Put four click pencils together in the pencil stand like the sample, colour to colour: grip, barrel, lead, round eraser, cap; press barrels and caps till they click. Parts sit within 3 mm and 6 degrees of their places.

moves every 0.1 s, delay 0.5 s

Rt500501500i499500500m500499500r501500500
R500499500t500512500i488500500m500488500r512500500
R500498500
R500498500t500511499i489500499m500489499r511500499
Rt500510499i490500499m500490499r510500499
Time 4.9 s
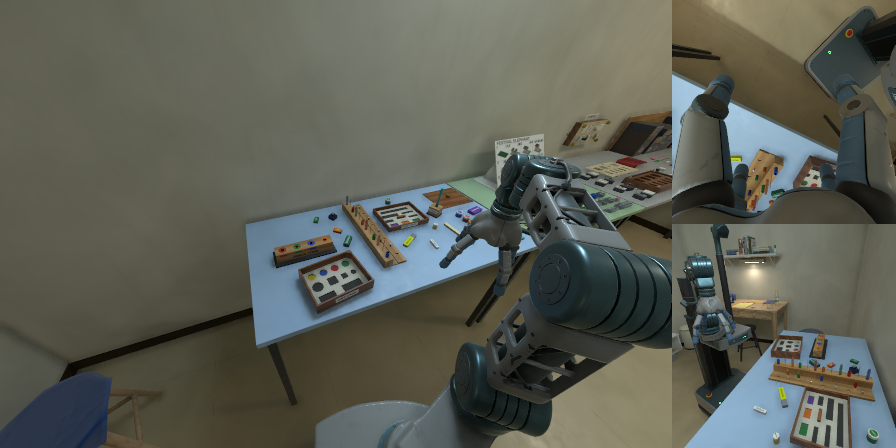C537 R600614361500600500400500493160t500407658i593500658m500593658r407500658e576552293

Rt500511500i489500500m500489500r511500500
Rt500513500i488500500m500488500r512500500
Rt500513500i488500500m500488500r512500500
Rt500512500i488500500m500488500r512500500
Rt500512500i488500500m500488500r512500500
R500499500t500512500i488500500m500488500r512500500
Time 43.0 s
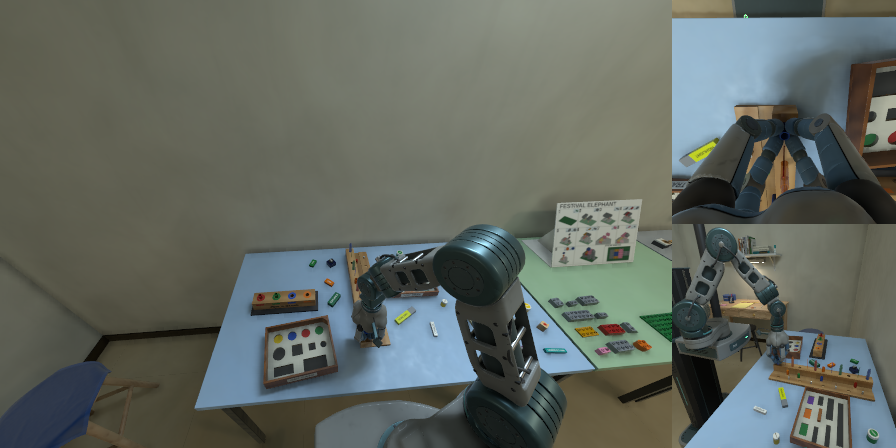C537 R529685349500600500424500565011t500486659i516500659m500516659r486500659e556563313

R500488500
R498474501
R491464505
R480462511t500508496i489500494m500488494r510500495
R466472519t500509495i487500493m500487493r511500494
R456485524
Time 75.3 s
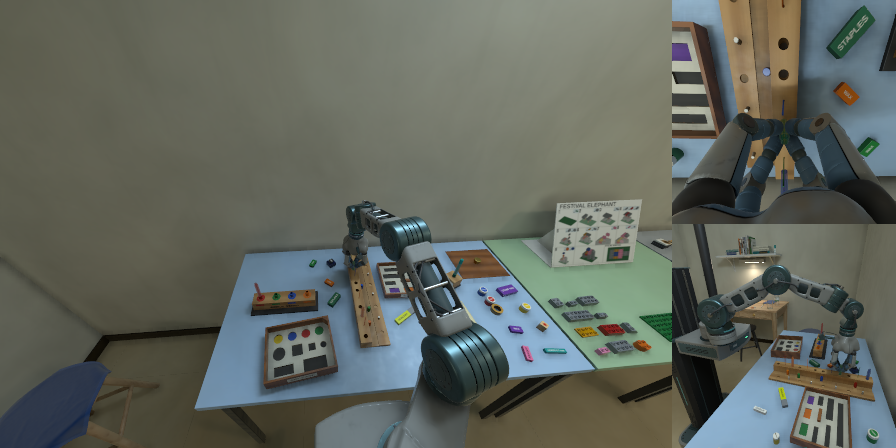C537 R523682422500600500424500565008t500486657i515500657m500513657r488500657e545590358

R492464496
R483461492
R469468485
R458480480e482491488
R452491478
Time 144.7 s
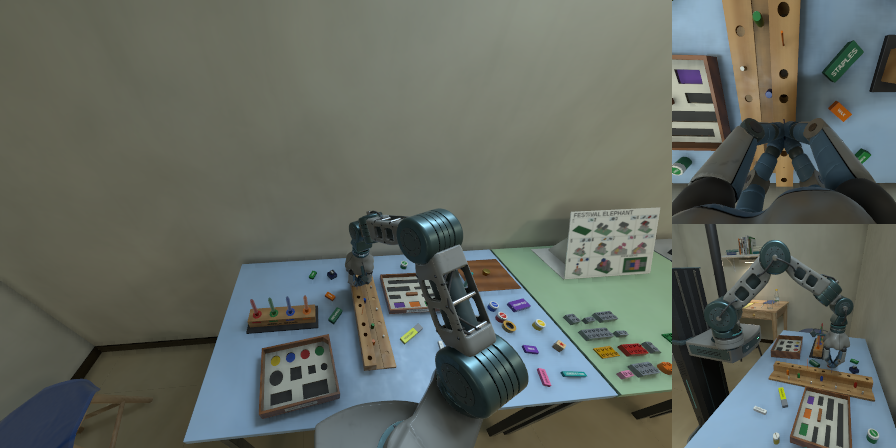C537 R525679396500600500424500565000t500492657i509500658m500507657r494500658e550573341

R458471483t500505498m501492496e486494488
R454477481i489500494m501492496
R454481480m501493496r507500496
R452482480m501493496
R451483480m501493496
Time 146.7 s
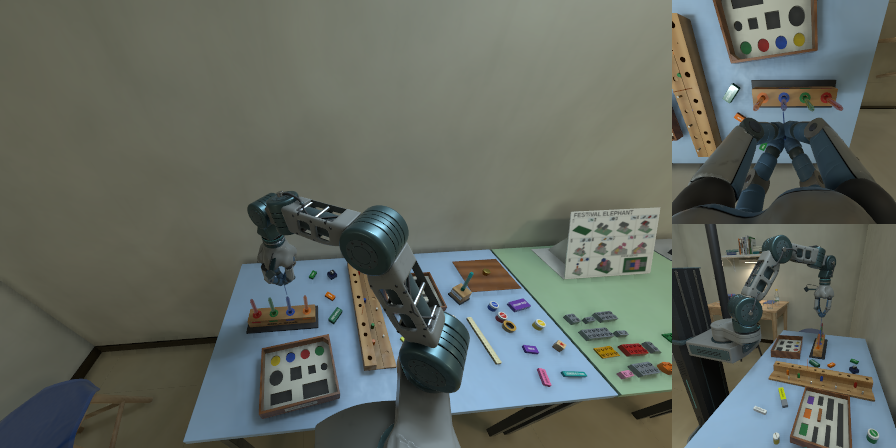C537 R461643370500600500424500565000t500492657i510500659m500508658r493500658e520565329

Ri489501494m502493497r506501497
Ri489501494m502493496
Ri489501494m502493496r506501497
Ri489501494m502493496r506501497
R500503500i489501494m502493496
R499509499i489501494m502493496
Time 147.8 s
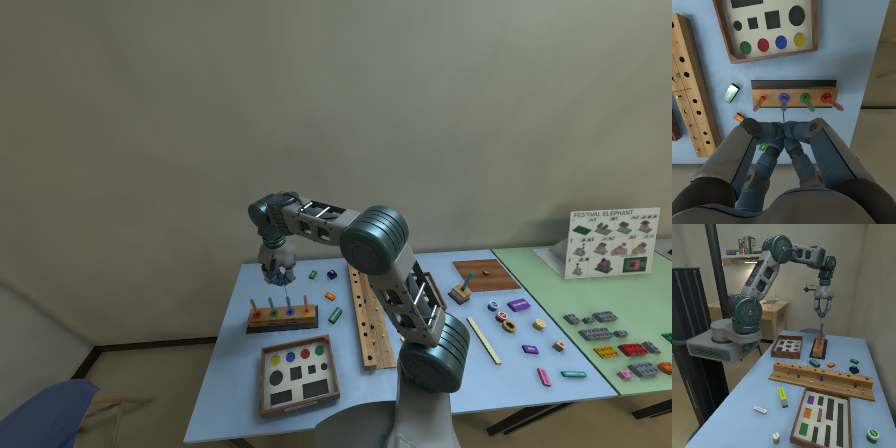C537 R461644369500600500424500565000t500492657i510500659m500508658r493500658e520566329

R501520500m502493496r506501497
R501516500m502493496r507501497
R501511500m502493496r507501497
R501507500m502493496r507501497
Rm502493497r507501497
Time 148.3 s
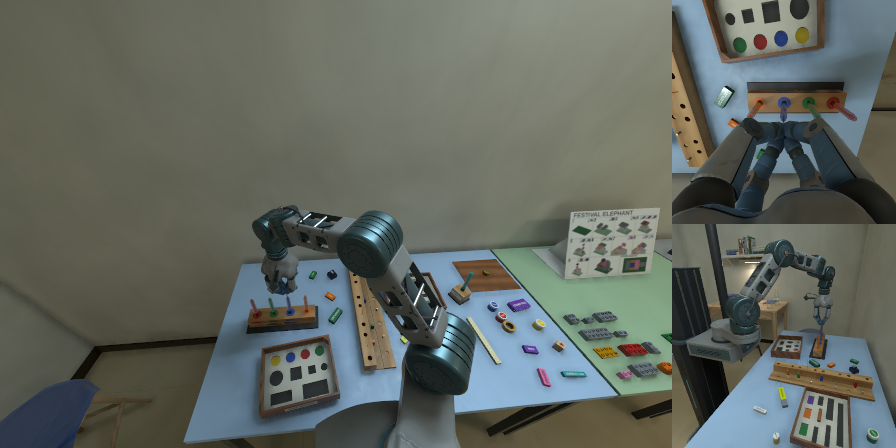C537 R461657370500600500424500565000t500492657i510500658m500508657r493500658e518570331

Rm502493497r507501497
Rm502493497r507501497
Rm502493496r507501496
Rm502493496r507501496
Rt500502499i494500497m501496498r503501498
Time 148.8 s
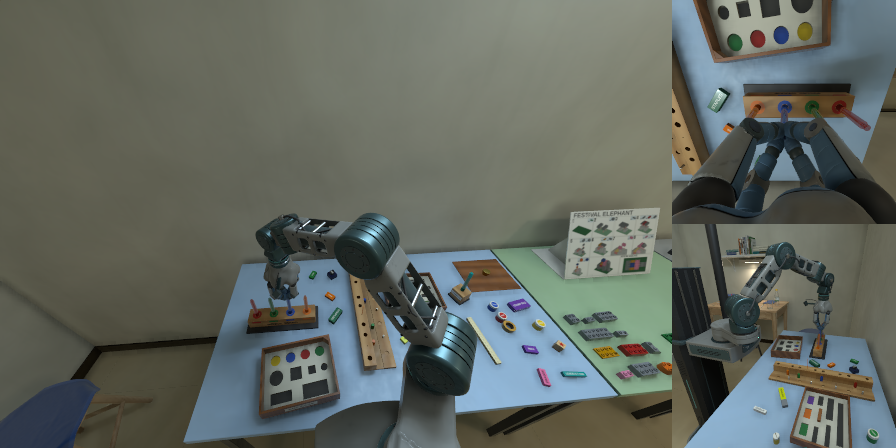C537 R462662370500600500424500565000t500492657i510500658m500508657r493500658e517571332

Rt500501500i499500500m500500501r500500501
Rt500498500i502500500m500502500r498500500
Rt500496500i504500500m500504500r496500500
Rt500489500i510500499m500510499r487500499
Rt500487499i512500498m500513499r485500498
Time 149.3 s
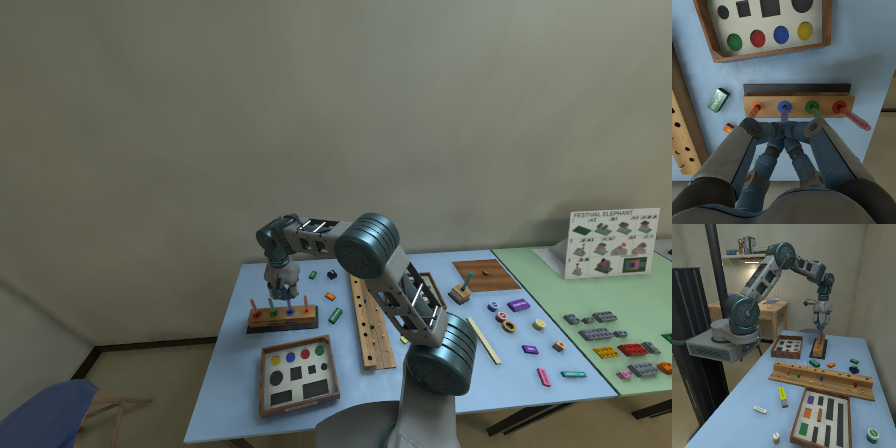C537 R462662370500600500424500565000t500492658i510500659m500508658r493500658e518571332

Rt500491500i508500499m500509500r489500499
Rm500505500r495500499
Rr499500500
Rt500501500
R503496500
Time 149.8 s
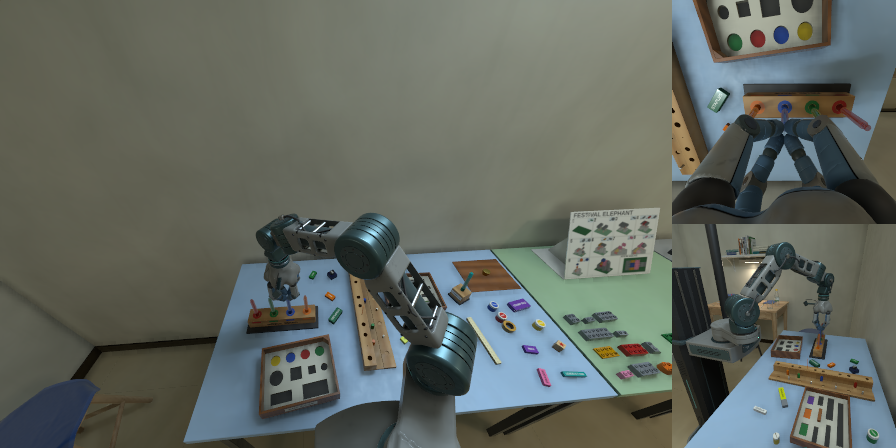C537 R462662370500600500424500565016t500482658i518500658m500517658r483500658e518571332

R508488500
R520486500
R536492499
R548500499
R551505499
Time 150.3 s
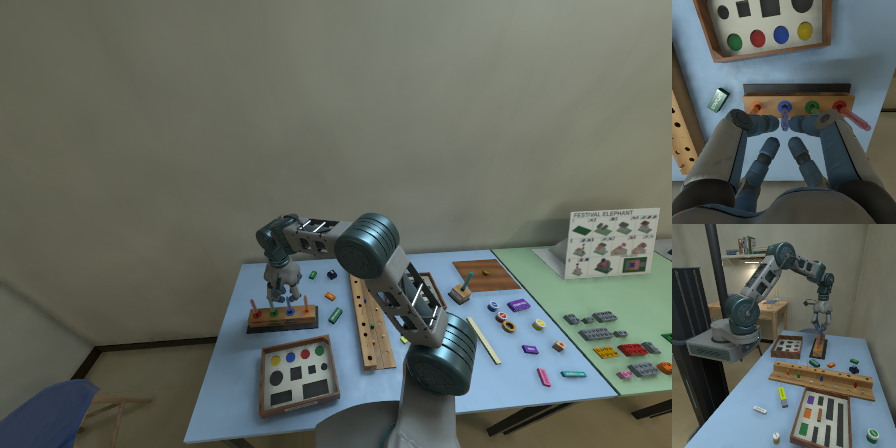C537 R462662370500600500424500565024t500479658i522500658m500522658r478500658e518571332

R550507498
R550508498
R551508499
R551509499e531497489
R551509499
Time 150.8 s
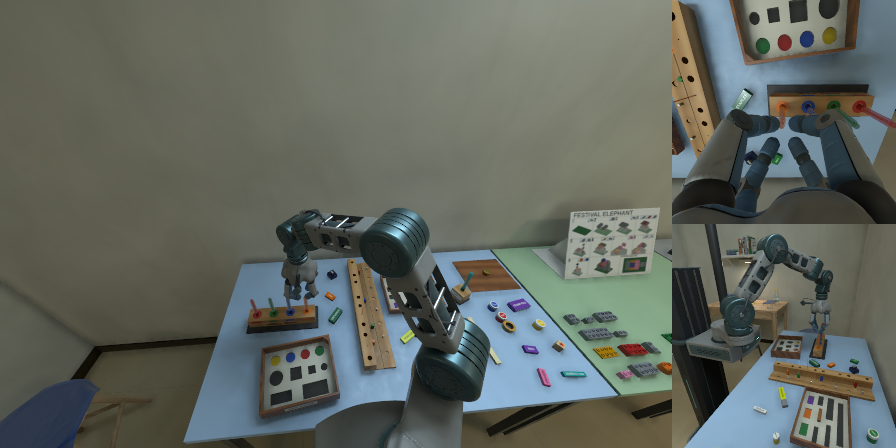C537 R481659369500600500424499565024t500479658i522500658m500522658r478500658e532565327

R551509498
R547510499
R541513499
R530514500
R517514500
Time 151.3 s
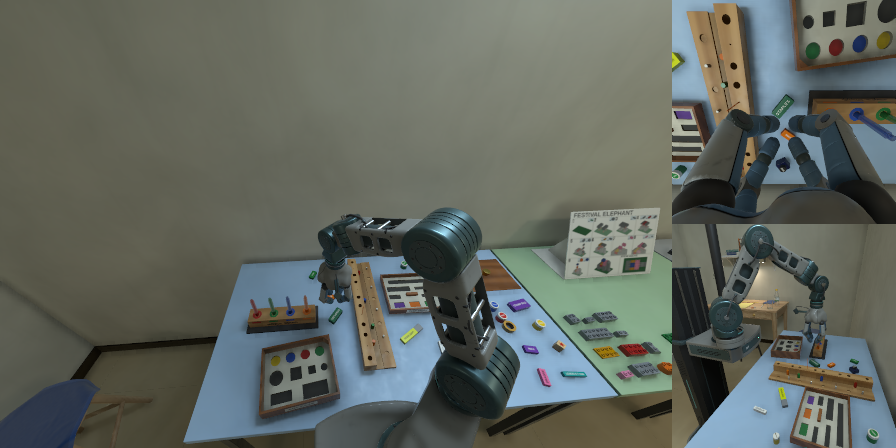C537 R508664369500600500424500565024t500479658i522500658m500522658r478500658e549562322

R507511500
R502506500
hold
hold
hold
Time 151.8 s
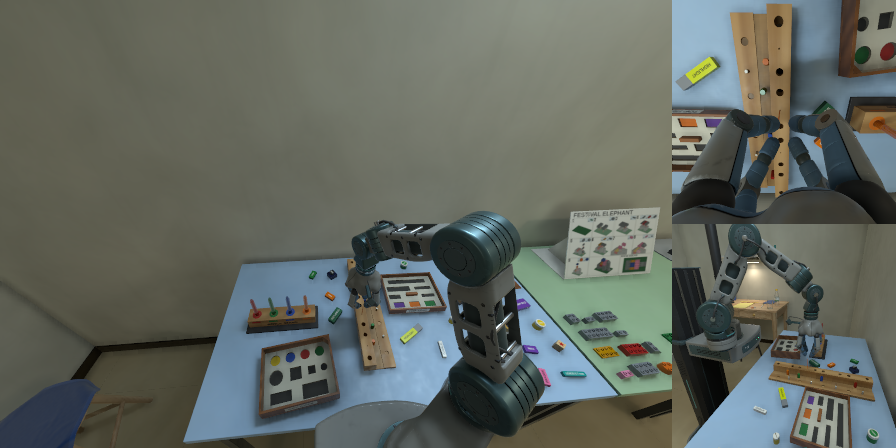C537 R526670368500600500424500565024t500479658i522500658m500522658r478500658e557561320

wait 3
R500508500
R500517500
R500519500
R500515500
R500508500
hold
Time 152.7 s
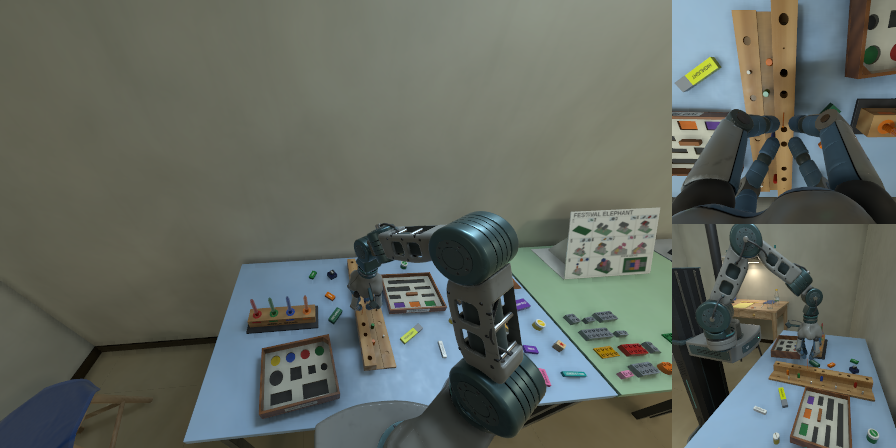C537 R527672368500600500424500565024t500479658i522500658m500522658r478500658e556562321

R500500500
hold
Rt500505500i495500500m500494500r505500500
hold
Rt500505500i494500500r505500500
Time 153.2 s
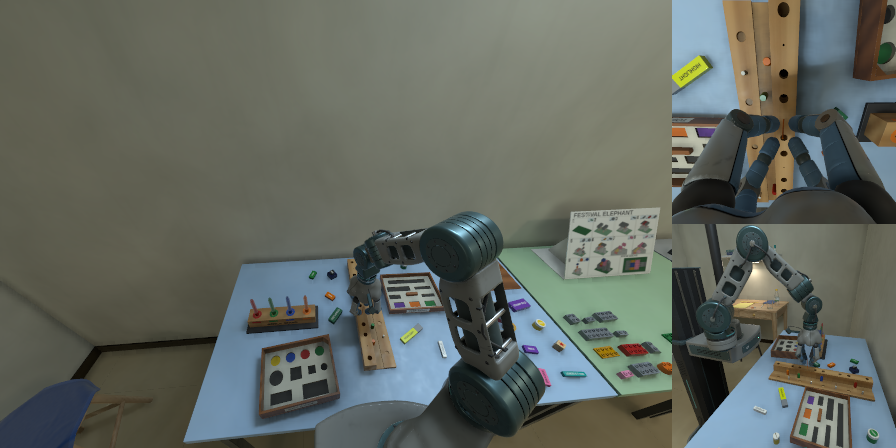C537 R527679368500600500424500565024t500479658i522500658m500522658r478500658e554564324

Rt500505500i494500500m500494500r505500500
Rt500505500i494500500m500494500r505500500
Rt500505500i494500500m500494500r505500500
Rt500505500i494500500m500494500r505500500
Rt500506500i494500500m500494500r506500500
Rt500506499i493500499m500494499r506500499
Rt500504499i495500498m500496498
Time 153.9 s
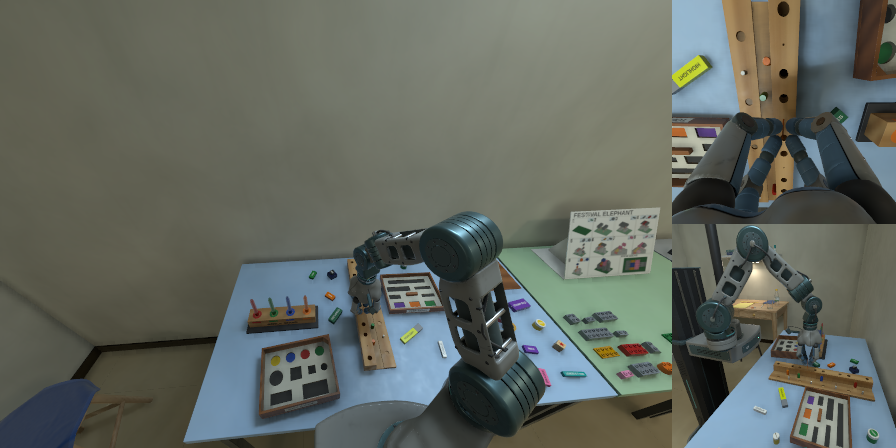C537 R527679368500600500424500565010t500486658i515500658m500515658r484500658e554564324

Rt500508496i489500494m500489494r510500495
Rt500512493i482500490m500482490r517500491
Rt500516491i476500486m500476486r522500487
Ri481500489
hold
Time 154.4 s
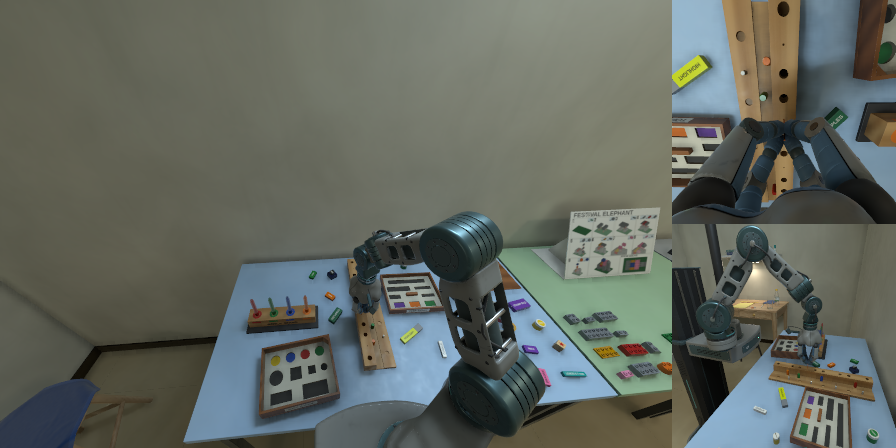C537 R527679368500600500424500565002t500490659i512500660m500511660r488500659e554564324

R500498500t500512494i485500491m500481489r518500490
R500490500t500510495i488500493m500484491r515500492
R500479500t500508496i490500495m500486492r513500493
R496466500t500507496i492500496m500487493r512500494
R489459501i493500496m500488493r511500494
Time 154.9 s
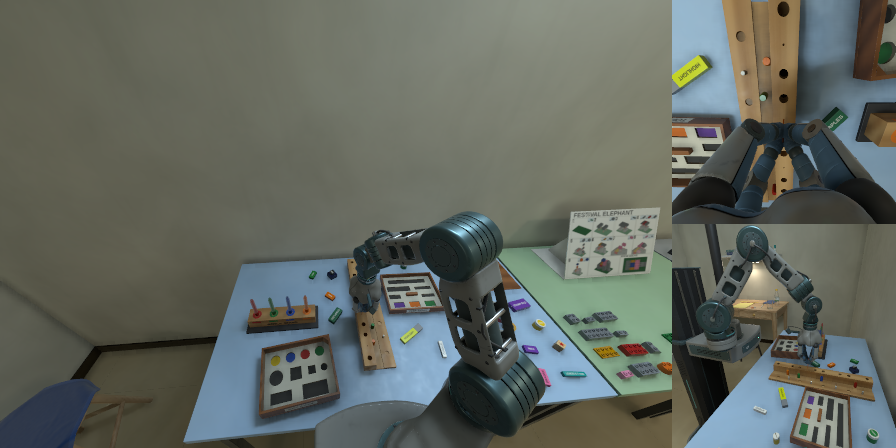C537 R527679368500600500424500565000t500493657i506500657m500508658r491500658e554564324

R477461501t500506497i493500496m500489494r510500495
R466466502r509500495
R458472502i494500497
R454477502m500490495
R453480502t500506497r508500496
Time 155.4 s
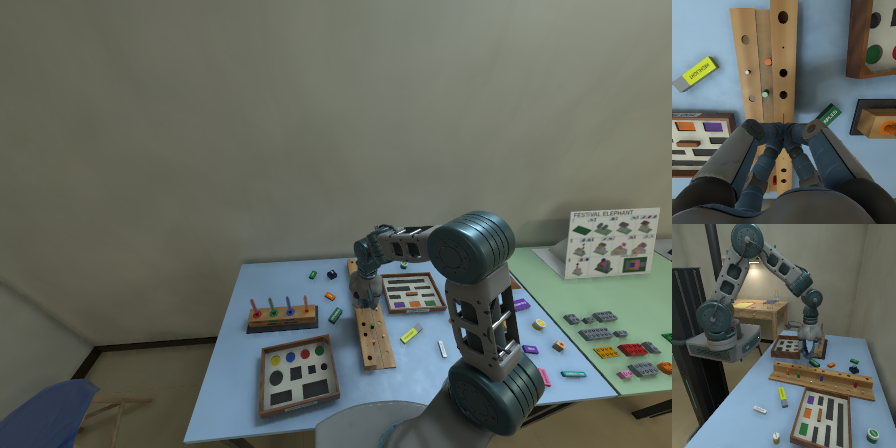C537 R526669368500600500424500565000t500492658i507500658m500508658r491500658e557560318

R453481503i494500497e476506510
R453481503e474507511
R454482502i495500497e473507511
R458484501
R464487502
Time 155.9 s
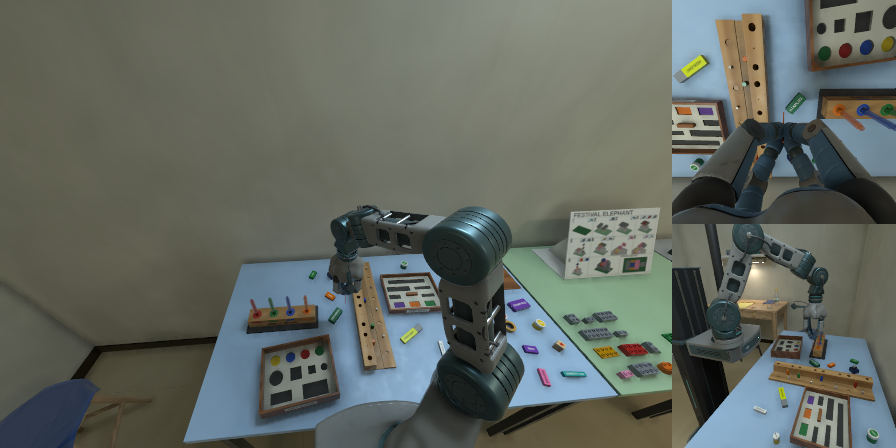C537 R506653369500600500424500565000t500492658i507500658m500508659r491500658e548559320

R474494502
R483501501
R492502500
hold
hold
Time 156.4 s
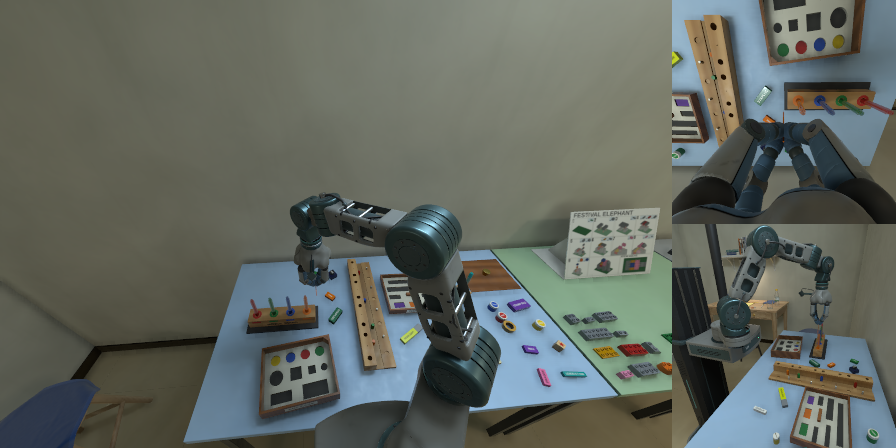C537 R483643370500600500424500565000t500492658i507500658m500508659r490500658e535562325

hold
hold
hold
R501506500
R501513500
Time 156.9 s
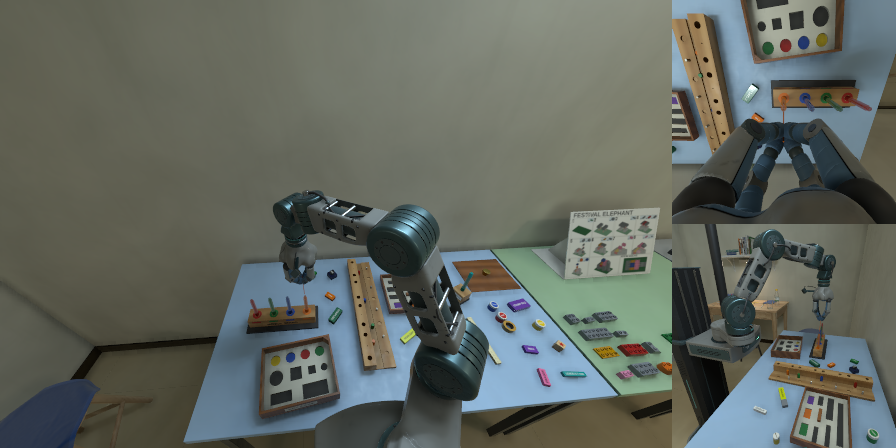C537 R476643371500600500424500565000t500492658i508500658m500508659r490500658e532563327

R500520500
R500524500
R500525499m499489494
R501524499
R501521499
R500518500
R500513500
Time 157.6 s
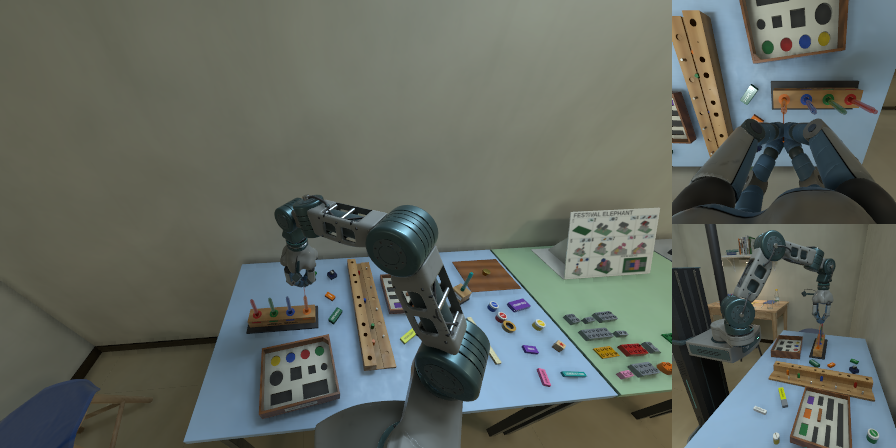C537 R476649371500600500424500565000t500492658i508500658m500508659r490500658e530564328

R500509499
R500505499
hold
hold
hold
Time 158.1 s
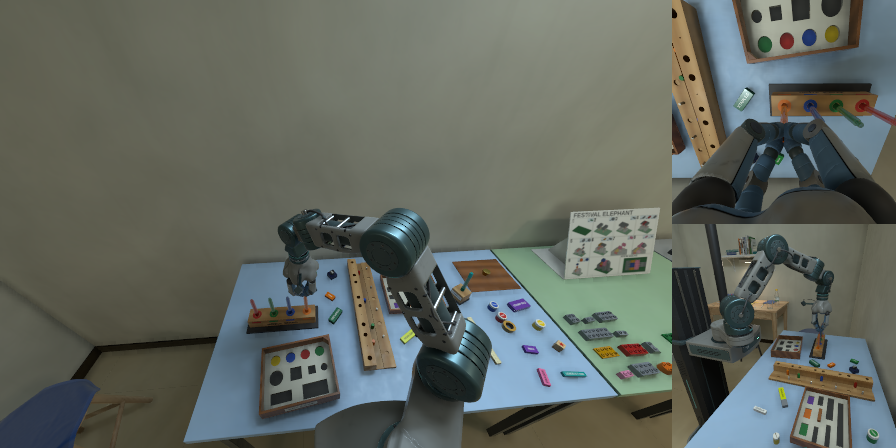C537 R476661370500600500424500565000t500492658i507500658m500508659r490500658e528567329

Rt500503498i497500499m500494497r504500498
Rt500501500i501500500m500501500r501500500
Rt500498500i502500500m500502500r498500500
Rt500496500i504500500m500504500r496500500
Rt500489499i510500499m500510499r490500499
Rm500509499
Rt500494499i506500499m500506499r495500499
Rt500499500m500502499
R504496501r501500500
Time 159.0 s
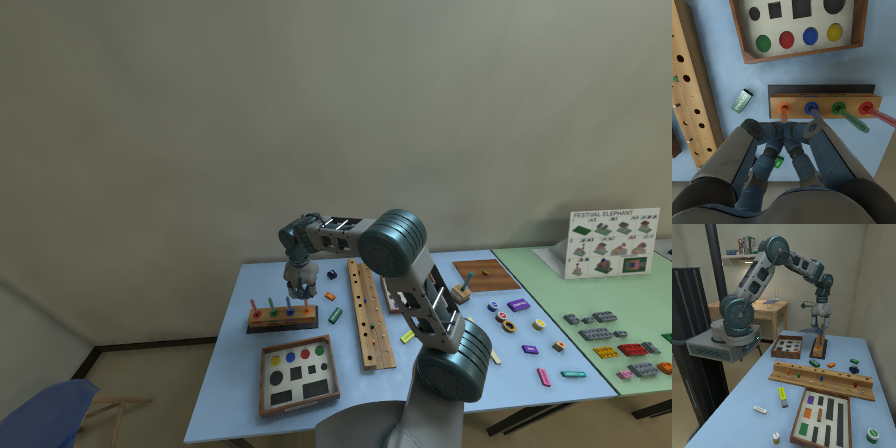C537 R476662370500600500424500565001t500491658i509500658m500510659r489500659e528567329

R511489501m500499500
R524491502
R539502504
R548512505
R550517505e528499495
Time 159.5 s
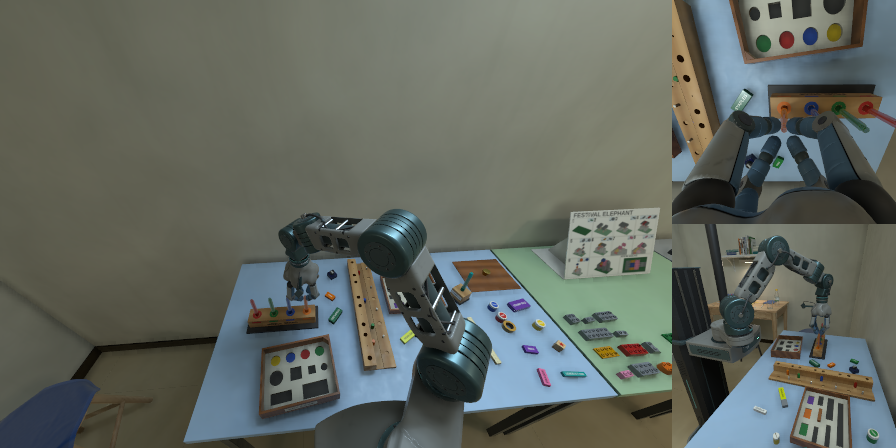C537 R477662370500600500424500565018t500481657i518500657m500519658r481500657e529567329

R550519505e527502496
R551520505
R551520505
R550520505
R550520505
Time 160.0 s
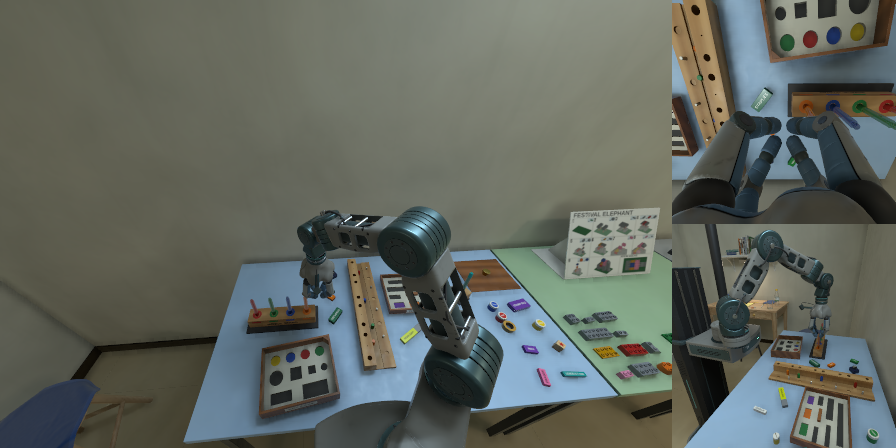C537 R494663372500600500424500565017t500482658i518500657m500518658r482500658e541564327

R551520505
R547520504
R540522504
R529521503
R517518502
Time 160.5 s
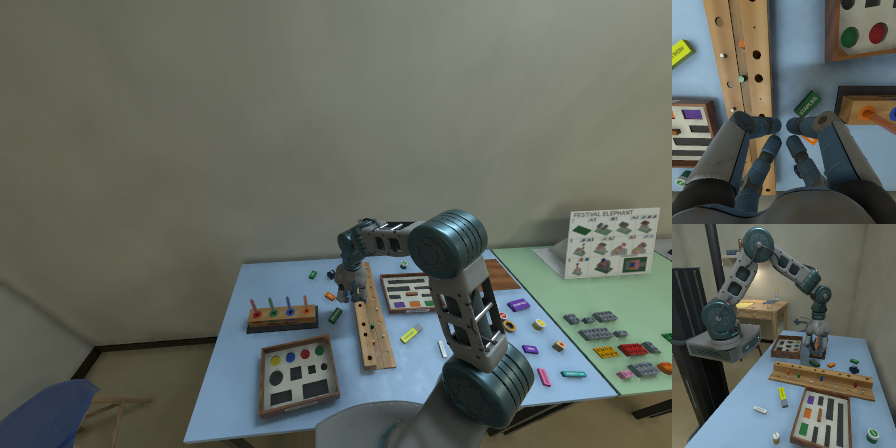C537 R521673375500600500424500565017t500482658i518500657m500518658r482500658e553565326

R508513501
hold
R500501500
hold
hold
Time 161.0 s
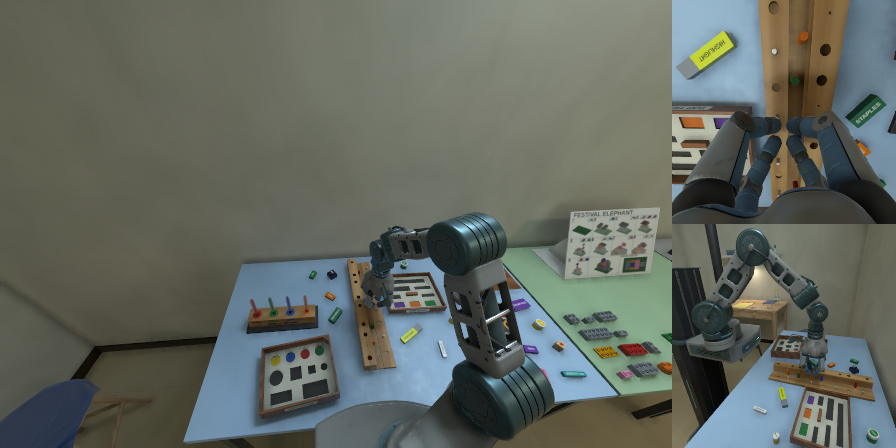C537 R541685377500600500424500565017t500482658i518500657m500518658r482500658e560568330

hold
hold
hold
R500509500
R500517499
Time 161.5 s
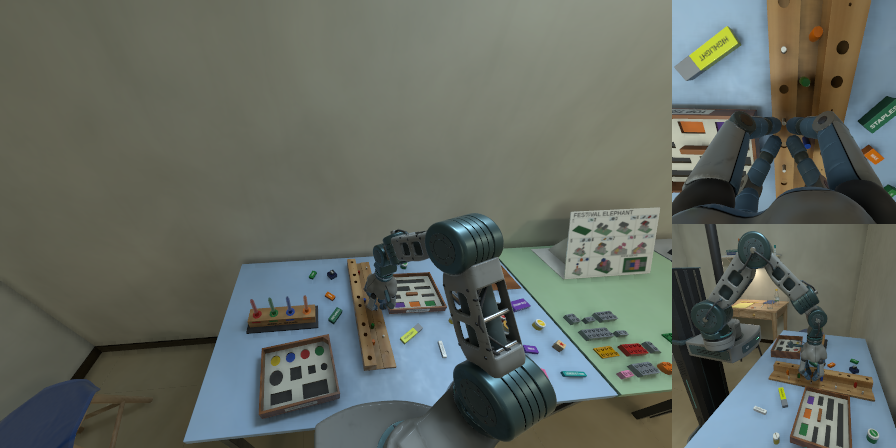C537 R543687377500600500424500565017t500482658i518500657m500518658r482500658e560569331

R500519500
R500514500
R500508500e500506501
hold
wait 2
Rt500505500i496500501m500494500r506500500
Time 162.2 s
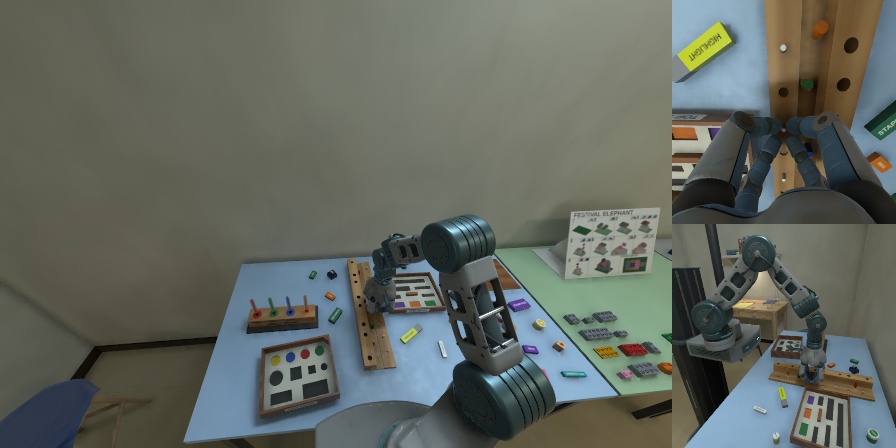C537 R543693377500600500424500565017t500482658i518500657m500518658r482500658e559572334

hold
Rt500506500i496500500m500494500
Rt500506500i494500500m500494500r506500500
Rt500506500i494500500m500494500r506500500
Rt500502499m500498499r506500499
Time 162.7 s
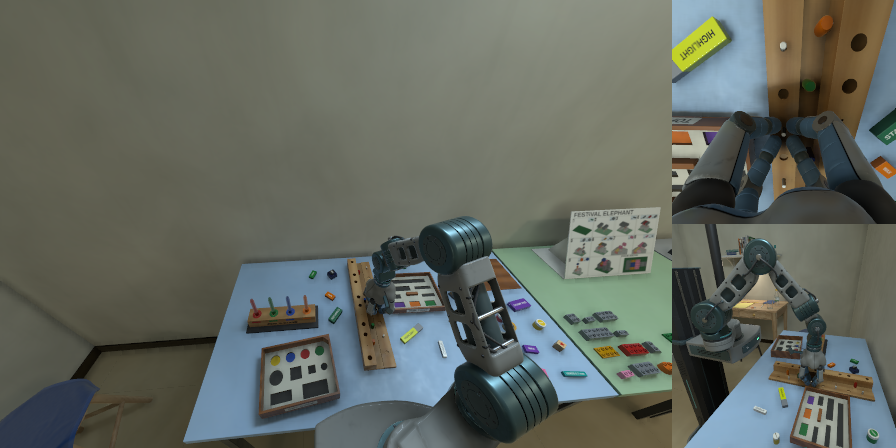C537 R542694376500600500424500565015t500483658i517500657m500517658r483500658e559573334

Rt500500499r501500499
Rt500505497i494500496m500492496r507500496
Rt500508496i491500494m500488494r510500494
Rt500508497m500489495
Rt500505498i494500497m500492496r508500496
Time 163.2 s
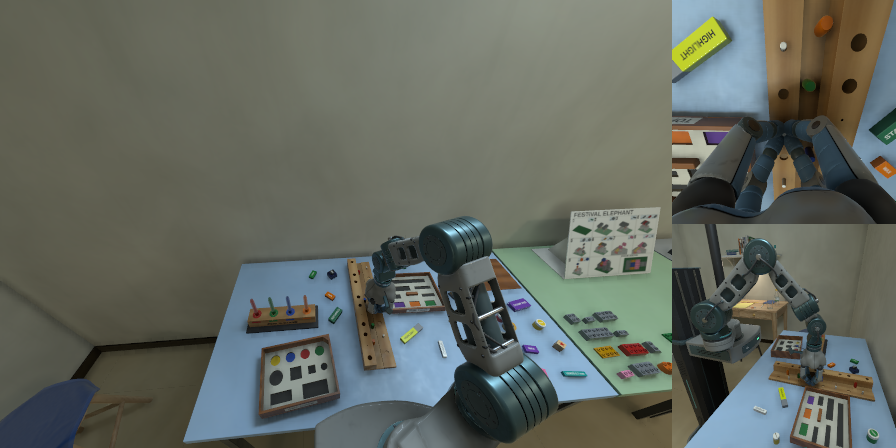C537 R542694377500600500424500565003t500489659i512500659m500511659r489500659e559573334

hold
hold
R499488500
R496474500
R487462498
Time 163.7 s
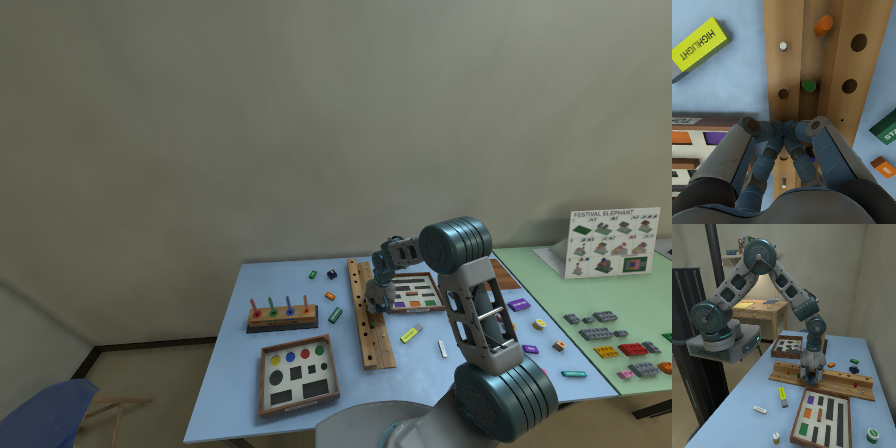C537 R542694376500600500424500565002t500490658i511500658m500511658r490500658e559573334

R476456497
R464458497t500506497i492500496m500491496r508500496
R457464496r509500496
R451471496t500507497i491500495m500490495r510500495
R448476496
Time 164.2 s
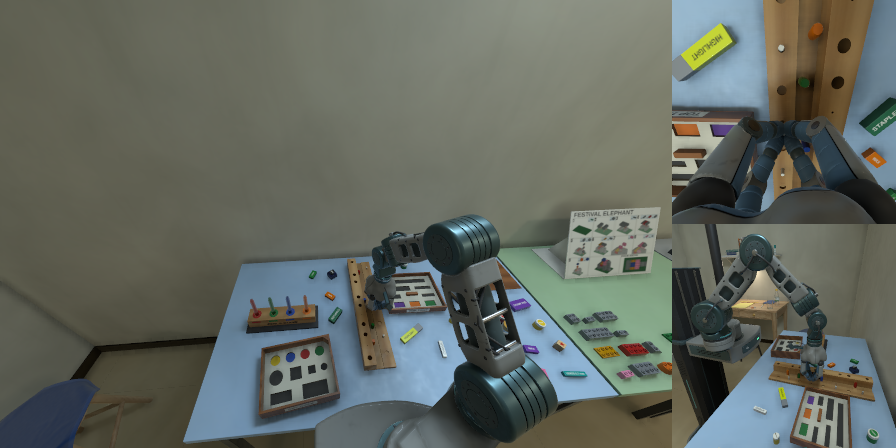C537 R540685376500600500424500565002t500490658i511500658m500511658r490500658e559568329

R446480496
R446483495i492500496
R445485495
R445487495e472507506
R444488495
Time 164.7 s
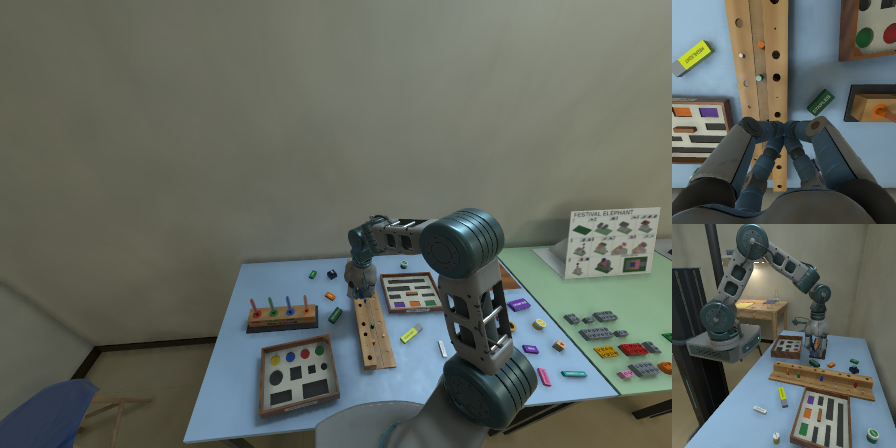C537 R517666374500600500424500565002t500490658i511500658m500511658r490500658e552562324

R444489495
R444490495
R444490495
R444490495
R444490495
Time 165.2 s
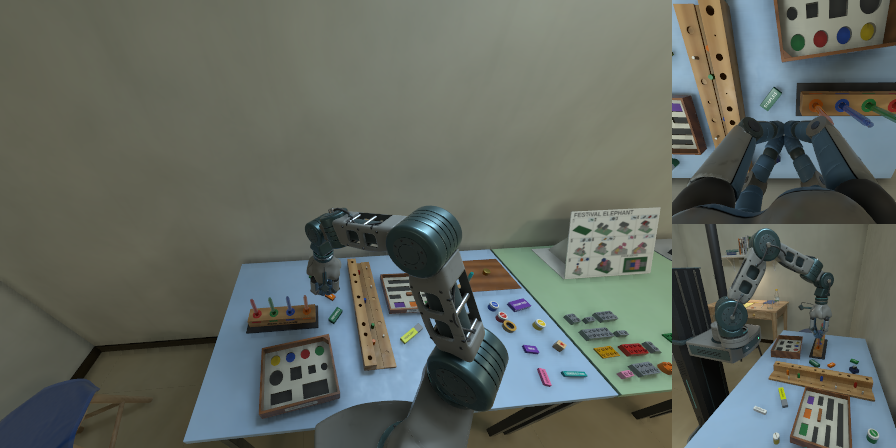C537 R488658372500600500424500565002t500490658i511500658m500511658r490500658e536564327

R444490495
R445490495e457517506
R448494495
R454499496
R468505497
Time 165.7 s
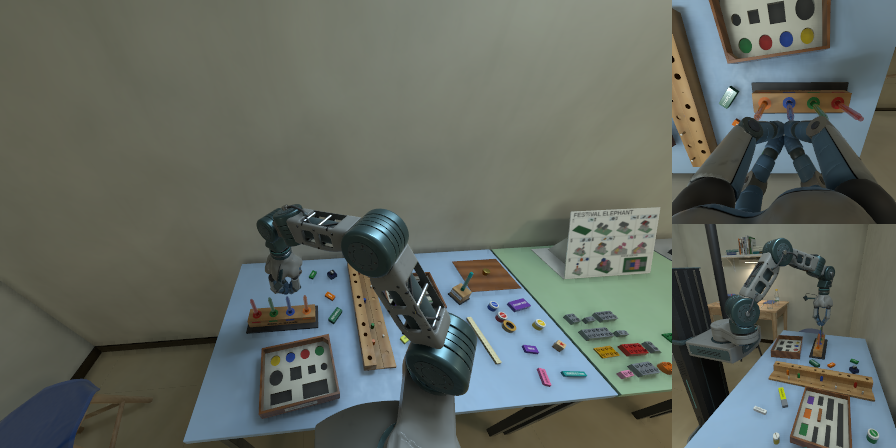C537 R458653369500600500424500565002t500490658i511500658m500511658r490500658e516569331

R482510499
R494508500
hold
hold
R500499500
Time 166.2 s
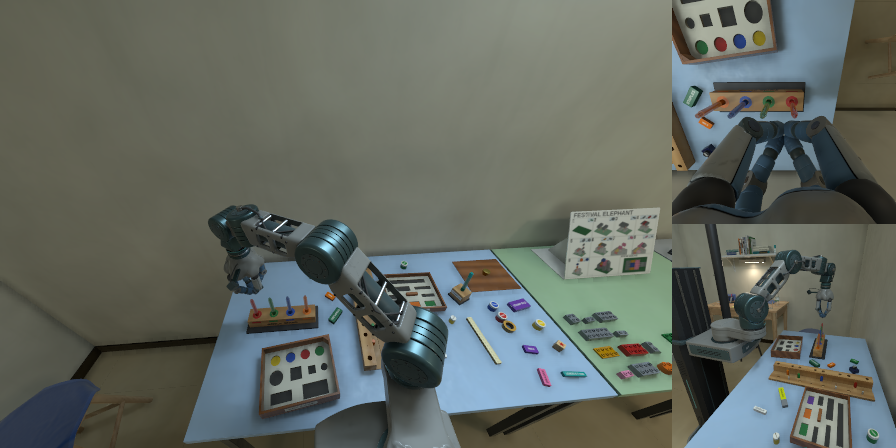C537 R434651367501600500424501565002t500490658i511500658m500511658r490500658e497577333

hold
hold
hold
hold
R500507500
R500514500
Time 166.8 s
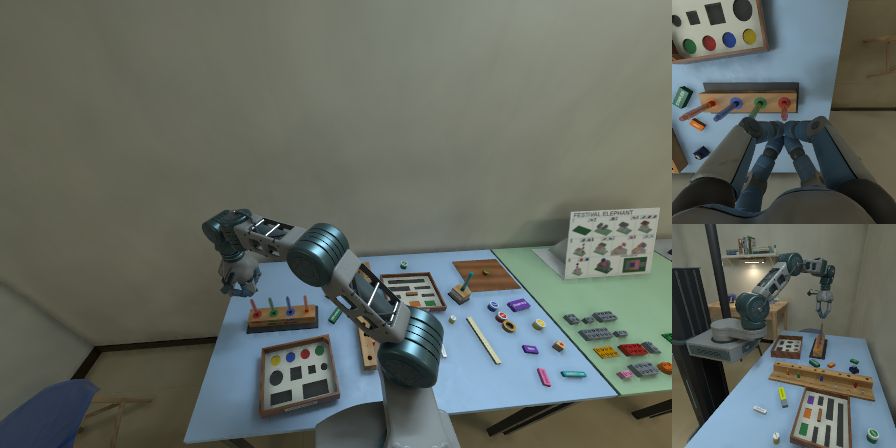C537 R431653367500600500424500565002t500490658i511500658m500511658r490500658e495578333

R500516500
R500514500
R500510500
R501507500
R501504500
R500503500
R499503500
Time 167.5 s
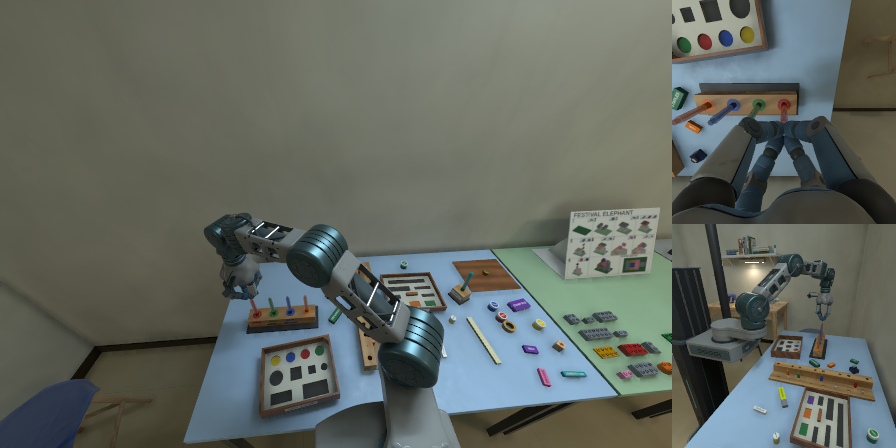C537 R431659367500600500424500565002t500490658i511500658m500511658r490500658e494580334

hold
R500501500
hold
Rm499490495
Rm499489495
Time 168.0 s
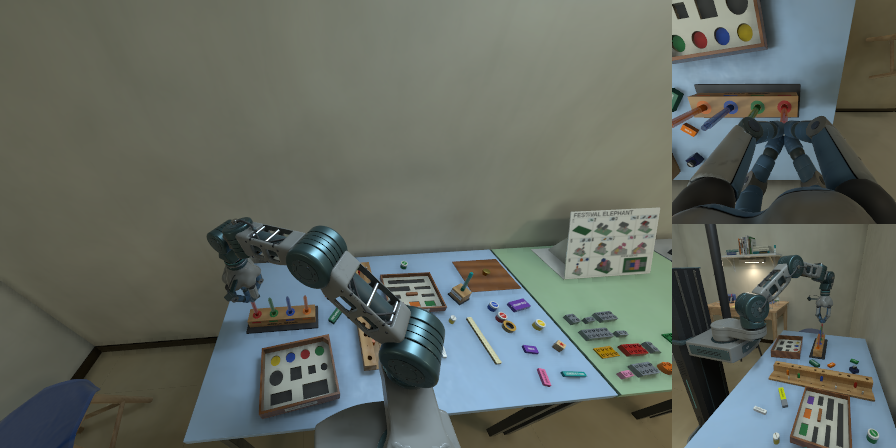C537 R432662367500600500424500565002t500490658i511500658m500511658r490500658e494581334

Rm499489495
R501503500m499489495
R501506500m499490494
R500505500m499489494
Rm499489494
Rm499490495
Rm499490495
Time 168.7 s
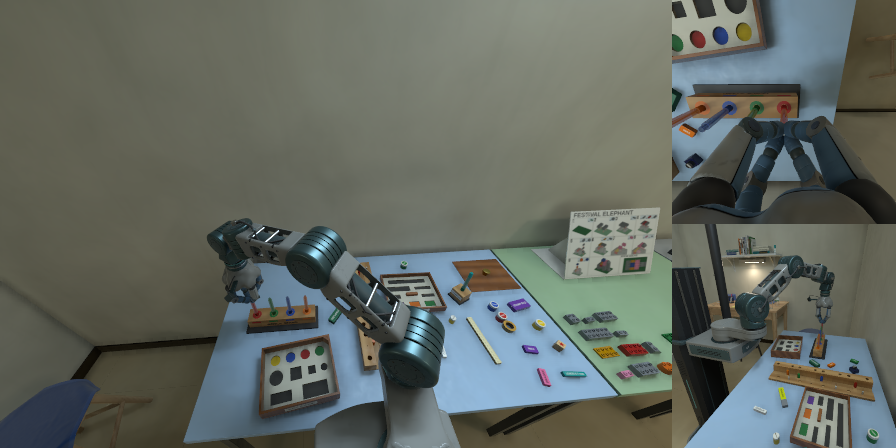C537 R431662367500600500424500565002t500490658i511500658m500510659r490500658e494581334

Rt500505497i494500497m499492496r507500496
Rt500502499i498500499m500497499r503500499
Rt500499500i501500500m500501500r499500500
Rt500497500i503500500m500503500r497500500
Rt500495500i505500500m500505500r495500500
Rt500492499i509500499m500508499r492500499
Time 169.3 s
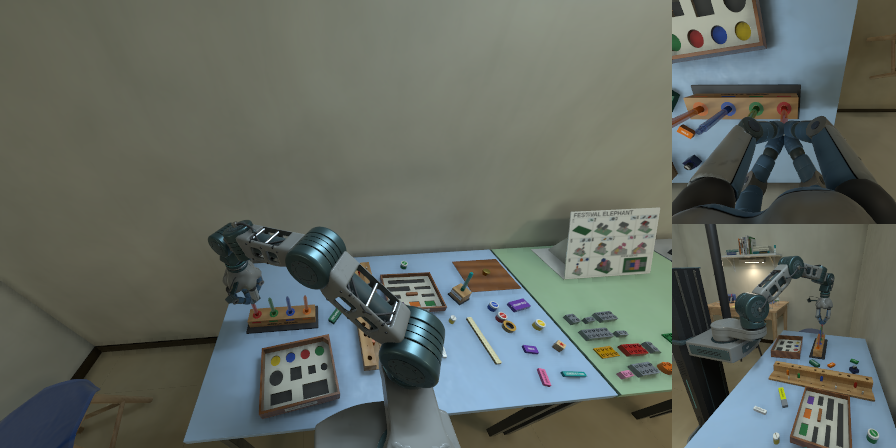C537 R431664367500600500424500565002t500490658i511500658m500510658r490500658e493581334

Rt500494499i505500499m500506499r494500499
Rt500497499m500503499r497500499
R500498500
R501488500t500501500i499500500
R506477500
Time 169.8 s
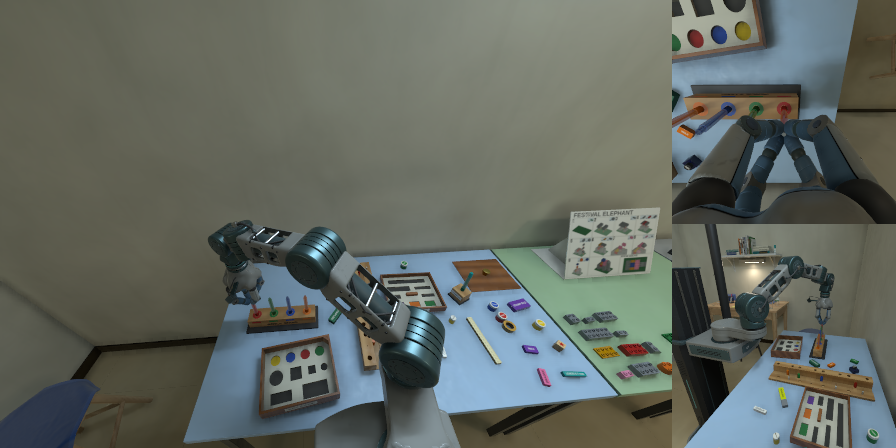C537 R432664367500600500424500565009t500486658i515500658m500514659r486500658e494581334

R522475497
R540480494
R552491493e546482491
R555502493e547484490
R555510492
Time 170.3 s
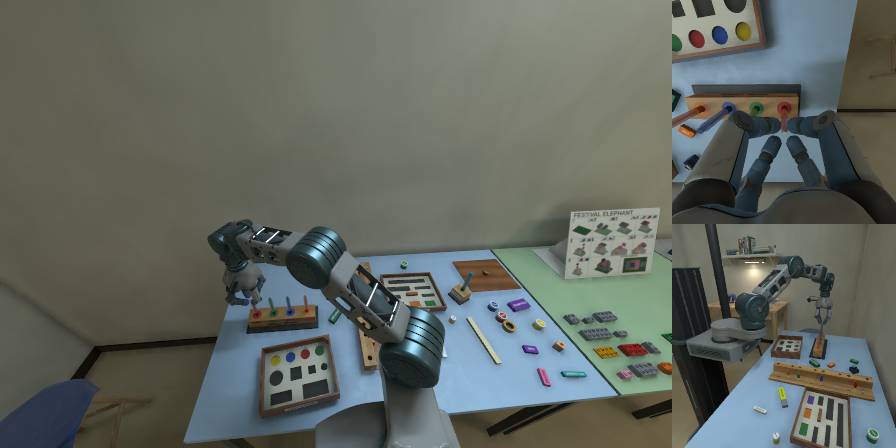C537 R432661367500600500424500565018t500482657i518500657m500518658r482500657e495579334

R554513492
R554515492
R555516492
R554516492
R554516493
